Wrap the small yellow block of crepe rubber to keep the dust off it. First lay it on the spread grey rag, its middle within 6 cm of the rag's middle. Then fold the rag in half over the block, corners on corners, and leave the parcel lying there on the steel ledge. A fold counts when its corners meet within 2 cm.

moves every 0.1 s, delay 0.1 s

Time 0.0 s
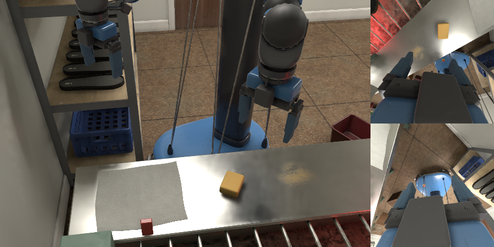C540 R445626453500600500421500561094e469591525 L541628395500600500421500561094e560595468

hold
L498496499498499501500
L494490498496497503500
L490483498493495504500
L487476497489492506496
L485470496488491507500
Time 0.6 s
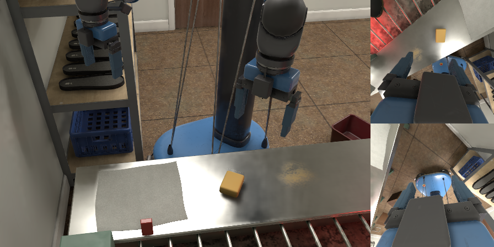C540 R445626453500600500421500561094e469591525 L538622393495599491417501556090e560595469

R500499501 L483466495487491507490
L483462494487491507500
L483459495488492507495
L485463496490494506500
L490473497493495504500
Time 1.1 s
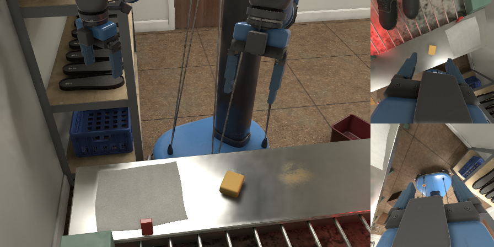C540 R445626453500600500421500561094e469591525 L529602391486593466409501541075e558596471

L494485498496497502500
L498494499
hold
hold
hold
R500501500 L500501500
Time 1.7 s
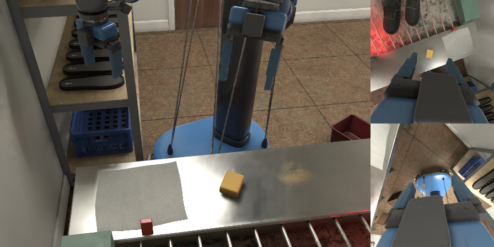C540 R445626453500600500421500561094e469591525 L526596390484591461407500538075e557595470

R500505500e500505500 L500505500e500505500
R500510500e500511500 L500510500e500511500
R500515500e500516500 L500515500e500517500
R500519500e500519500 L500519500e500519501
R500523500e500521501 L500523500e501521503
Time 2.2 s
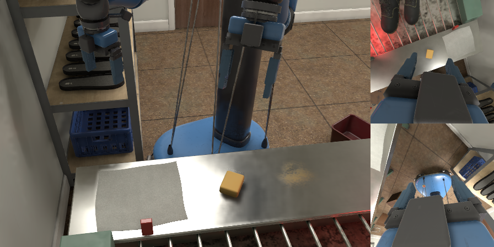C540 R445632453500600500421500561094e469595525 L526602390484591461407500538075e557600470

R500524500e500521501 L500524500e501521503
R500523500e500520501 L500523501e501521502
R500520501e500520501 L500521501e501520501
R500518501e500520500 L500518500e500520500
R500518500e500520500 L500518500e500520499
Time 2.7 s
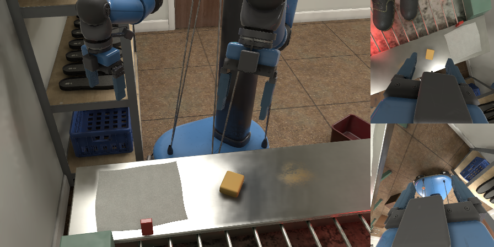C540 R445645453500600500421500561094e469606526 L526615390484591461407500538075e557611471

R500520500e500520500 L500520500e500520500
R500519500e500520500 L500519500e500520500
R500519500e500520500 L501519500e500520500
R500518500e500520500 L501518500e500520500
R501519500e500520500 L500519501e500520500
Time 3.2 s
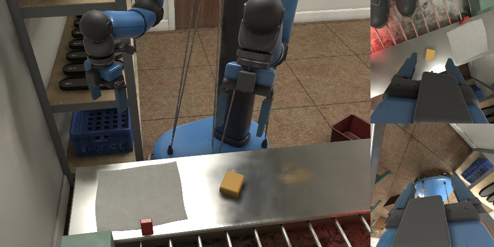C540 R445656453500600500421500561094e469618526 L526626390484591461407500538075e557622471

R501520500e500520500 L500520500e500520501
R500519500e500520500 L500519500e500520500
R500520500e500520500 L500520500e500520500
R500520500e500520500 L500520500e500520500
R500520500e500520500 L500520501e500520501
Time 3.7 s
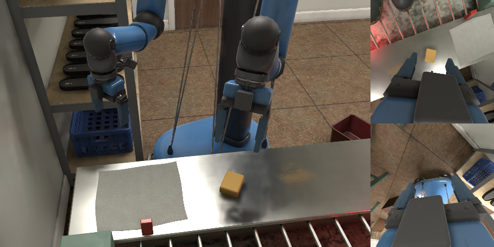C540 R445667453500600500421500561094e469629526 L526637390484591461407500538075e557633471

R500519500e500520500 L500519501e500520500
R500518500e500520500 L500518500e500520499
R500519500e500520500 L500519500e500520499
R500518500e500520500 L500518500e500520499
R500514501e500520499 L500514500e499519497
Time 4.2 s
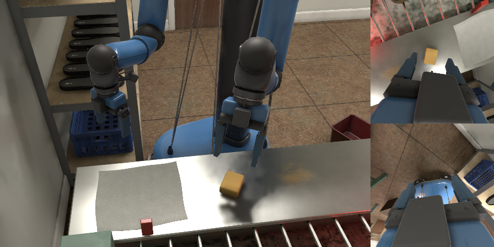C540 R445678453500600500421500561094e469640526 L526648390484591461407500538075e557645471

R500508501e500513499 L500508500e499513497
R500503500 L500503500e500505499
hold
hold
hold
R500501500 L500508500
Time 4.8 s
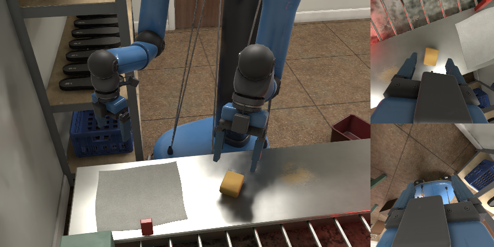C540 R445681453500600500421500561094e469646525 L526651390484591461407500538075e557650470

L500516500500501501500
L500521500500502501500
L501522500
L500520500500501500500
L500517501
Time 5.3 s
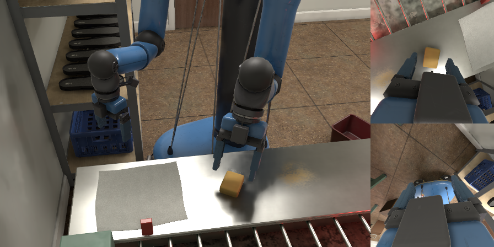C540 R445681453500600500421500561094e469646525 L526660390483591461408500539075e559652475

L500515501
L500513500
L500507500
hold
hold
